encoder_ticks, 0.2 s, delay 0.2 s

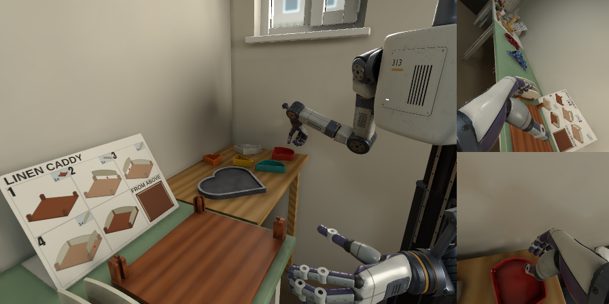R joints -20 17 58 110 -6 -105 115, 143 -666 79, 28 -29 -91, -93 -31 -18, 25, tips 15 27 124, 21 66 125, 4 67 125, -12 67 122, -28 69 109. L joints -19 24 6 115 64 -11 55, 515 272 198, 67 -74 1, -74 -66 8, 96, tips 15 12 123, 21 -106 124, 4 -106 125, -13 -107 122, -28 -104 102. Torso joints 795. Base. Camera 700 582 494, -15 -93 -33, -99 16 -2
1822,2245,2703,3304,1982,857,3361,25,15,27,124,21,66,125,4,67,125,-12,67,122,-28,69,109,1831,2318,2117,3351,2776,1928,2673,96,15,12,123,21,-106,124,4,-106,125,-13,-107,122,-28,-104,102,795,0,0,2048

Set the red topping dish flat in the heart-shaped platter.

1817,2234,2685,3262,1983,903,3381,25,15,27,125,21,67,125,4,67,125,-12,67,122,-28,69,109,1831,2317,2118,3352,2775,1926,2674,96,15,12,123,21,-106,124,4,-106,125,-13,-107,122,-28,-104,102,795,0,0,2048
